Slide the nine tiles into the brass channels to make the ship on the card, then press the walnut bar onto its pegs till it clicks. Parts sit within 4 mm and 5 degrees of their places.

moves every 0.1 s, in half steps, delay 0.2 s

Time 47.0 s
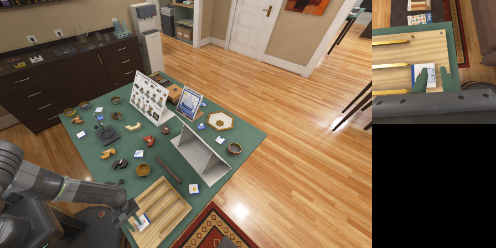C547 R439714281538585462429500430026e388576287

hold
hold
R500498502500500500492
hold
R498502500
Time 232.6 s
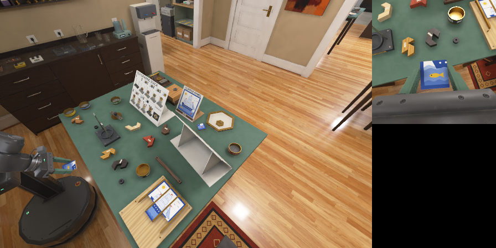C547 R359677337547582533558500418057e273556329

B569513516
B566513515
B564513514
B562512514
B560511514
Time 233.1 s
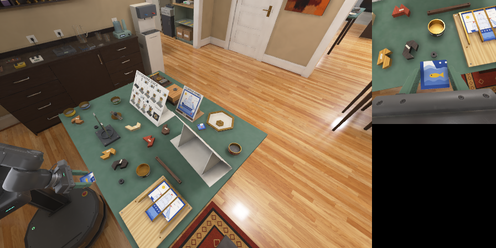C547 R388677322545582536562500422057e303556309

B557510513
B554510512
B550510511
B547509510
B543508510
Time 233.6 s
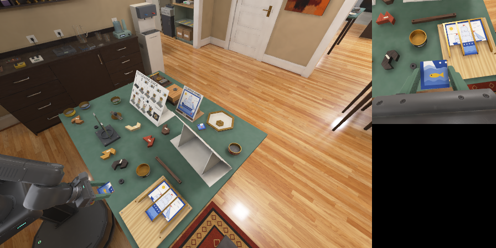C547 R413677311543582538566500425057e329556294

B539507509
B535506508
B531506507
B527505506
B523504505
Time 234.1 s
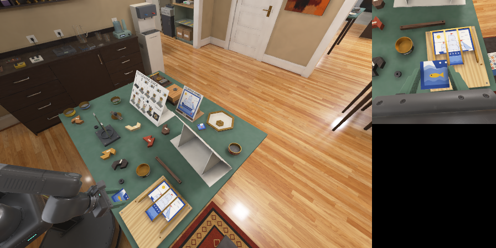C547 R430677305542582539569500427057e346556285

B518503504
B513503503
B509502502
hold
hold
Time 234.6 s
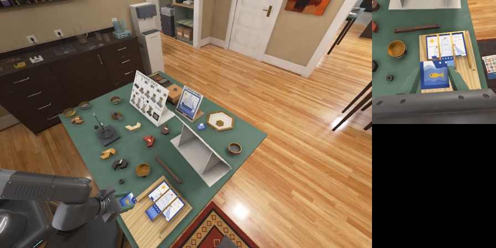C547 R438677302541582540570500428057e354556281

hold
hold
hold
R494530499
R490566500
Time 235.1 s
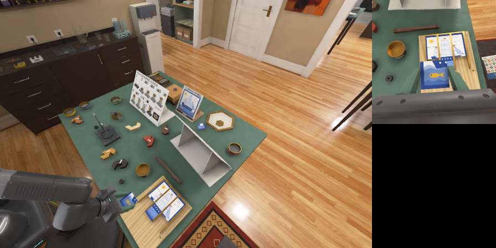C547 R438677302541582540570500428057e354556281

R488590500
R486596497
R486582497
R490558498500500502500
R492528498
